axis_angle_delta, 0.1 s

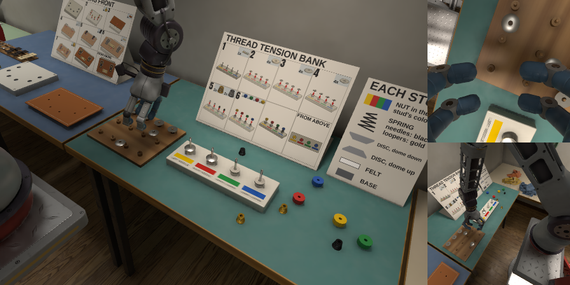R 584 79 109, -18 21 -96, 93 36 -10, 39, tips 18 -27 131, 18 27 131, -18 27 130, -18 -27 131. Base. Camera 120 -429 575, 68 40 -62, 55 -84 6

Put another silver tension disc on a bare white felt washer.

position: -1.5 5.0 -0.9; rotation: 0.66 0.22 0.72 8.4; gripper: 3.9; thumb: 0.0 -0.1 -0.1; index: 0.0 0.0 0.0; middle: 0.0 0.0 0.0; ring: 0.0 0.0 0.0
